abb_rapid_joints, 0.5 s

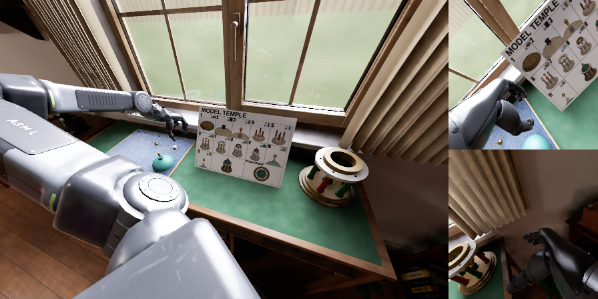R joints 70 50 -62 78 -78 41 -146, 627 -196 199, 1 80 -60, 100 -4 -4, 96, tips 15 -12 123, 21 106 124, 4 106 125, -13 107 122, -28 104 102. L joints 53 134 -78 110 118 -27 -10, 209 631 185, 0 -1 -100, -93 -36 0, 46, tips 15 -16 124, 24 -77 125, 6 -77 125, -10 -41 66, -22 -39 60. Torso joints 268. Base. Head 54 41. Camera 70 69 583, 41 61 -68, 80 -59 -5
T_ROB_R: MoveAbsJ [69.9,49.9,-62.5,78.2,-77.6,41.3,-146.0], vmax, fine, tool0;
T_ROB_R: g_MoveTo 96.0;
T_ROB_R: Set_thumb [15.0,-12.0,123.1];
T_ROB_R: Set_index [21.1,105.7,124.2];
T_ROB_R: Set_middle [4.0,106.2,125.3];
T_ROB_R: Set_ring [-12.5,106.7,121.6];
T_ROB_R: Set_little [-28.1,104.4,102.2];
T_ROB_L: MoveAbsJ [52.7,134.3,-78.4,110.4,118.0,-26.8,-10.0], vmax, fine, tool0;
T_ROB_L: g_MoveTo 46.0;
T_ROB_L: Set_thumb [15.5,-16.1,123.9];
T_ROB_L: Set_index [24.3,-77.2,125.1];
T_ROB_L: Set_middle [6.0,-77.1,125.4];
T_ROB_L: Set_ring [-9.6,-40.6,66.4];
T_ROB_L: Set_little [-21.6,-39.4,59.6];
Set_torso [267.7];
Set_base [0.0,0.0,0.0];
Set_head [53.7,40.9];

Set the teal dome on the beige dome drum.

T_ROB_R: MoveAbsJ [70.0,50.0,-62.5,78.3,-77.7,41.3,-145.9], vmax, fine, tool0;
T_ROB_L: MoveAbsJ [50.7,136.6,-96.2,106.9,116.4,-11.6,-2.2], vmax, fine, tool0;
T_ROB_L: g_MoveTo 45.9;
T_ROB_L: Set_thumb [15.5,-16.2,123.9];
T_ROB_L: Set_ring [-9.6,-40.6,66.5];
T_ROB_L: Set_little [-21.5,-39.4,59.7];
